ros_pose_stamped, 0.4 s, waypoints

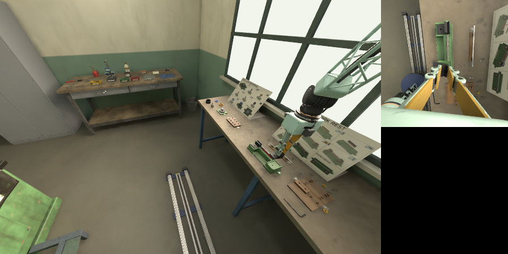R 730 35 162, -1 1 -100, 61 -80 -1, 21. Base. Camera 55 253 728, 68 38 -63, 49 -87 0
pose: {position: {x: 0.7300, y: 0.0350, z: 0.1619}, orientation: {x: -0.948, y: -0.319, z: 0.002, w: 0.005}}
gripper: {position: 0.0210}
base: {forward: 0.0000, left: 0.0000, turn_left: 0.000}

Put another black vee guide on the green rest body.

pose: {position: {x: 0.7367, y: 0.0161, z: 0.1079}, orientation: {x: -0.915, y: -0.403, z: -0.001, w: 0.002}}
gripper: {position: 0.0003}
base: {forward: 0.0001, left: 0.0000, turn_left: 0.000}
